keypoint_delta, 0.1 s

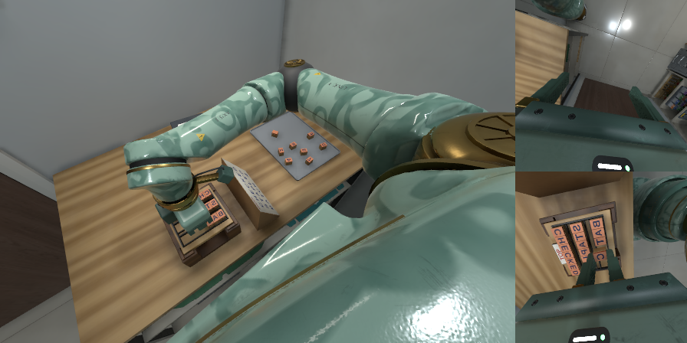R -133 428 160, 0 100 0, 61 0 -79, 21. L -520 211 -171, 0 100 0, -76 0 -65, 110. Base. Head -40 56. Camera 558, 0 83 56, 100 0 0

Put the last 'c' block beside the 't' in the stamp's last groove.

R497508497514501484488501516 L500500500 B500500500
